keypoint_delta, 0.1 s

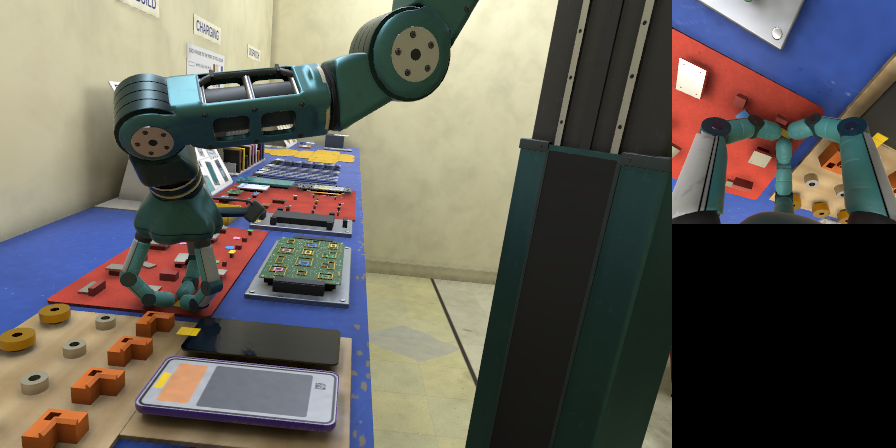R -173 260 530, 0 100 0, -8 0 -100, 10, tips 0 -12 136, 12 7 136, -12 7 136. Base. Camera 262, 2 25 97, 100 -9 0

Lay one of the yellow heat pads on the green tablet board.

R499496499500500496501500505t500500500i498499499m501499499 B500500500
